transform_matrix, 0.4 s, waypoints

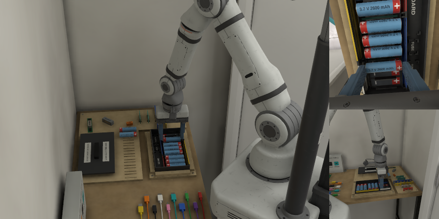R 463 -21 37, 0 0 -100, 73 69 1, 64. Base. Camera -361 1096 1102, 50 -65 -56, -79 -61 0
matrix: -0.685 0.728 0.004 0.463 0.728 0.685 0.004 -0.021 0.000 0.006 -1.000 0.037; gripper: 0.064
base: 0.000 0.000 0.000

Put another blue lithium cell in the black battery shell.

matrix: -0.685 0.728 0.000 0.463 0.728 0.685 0.003 -0.021 0.002 0.002 -1.000 0.029; gripper: 0.054
